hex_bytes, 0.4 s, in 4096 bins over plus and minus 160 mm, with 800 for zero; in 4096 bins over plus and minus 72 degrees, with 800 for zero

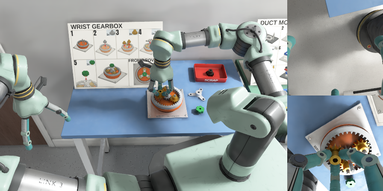R 59 705 682, 0 100 1, 86 0 51, 16, tips 0 -16 146, 14 8 147, -14 8 146. L -343 626 460, 0 100 0, 95 0 31, 142, tips 0 82 147, 71 -41 147, -71 -41 147. Camera 803, -1 73 68, 100 1 0

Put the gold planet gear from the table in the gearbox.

7FE7FD87C800800800FD7800800800800800800800800800800800800800800800000800800800800800800800800800
